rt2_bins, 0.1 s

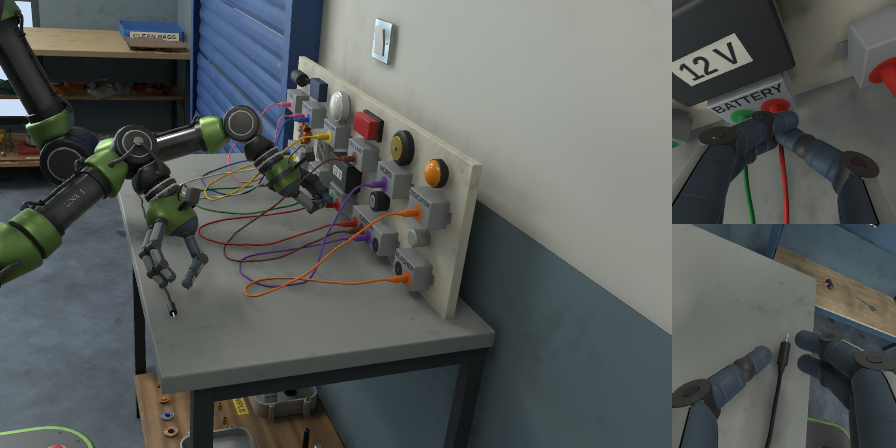R 371 -211 49, -6 -82 -57, -89 -22 40, 20, tips 0 -19 145, 12 18 146, -12 18 146. L 718 65 50, 82 8 -57, -19 -90 -40, 0, tips 0 1 140, 12 3 141, -12 -11 146. Base. Camera 229 -1190 580, 35 85 -39, 93 -34 9

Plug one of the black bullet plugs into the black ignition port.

0 128 128 128 128 128 128 215 128 128 128 128 128 128 128 128 128 128 128 128 128 128 128 215 128 128 128 128 128 128 128 127 128 128 128 128
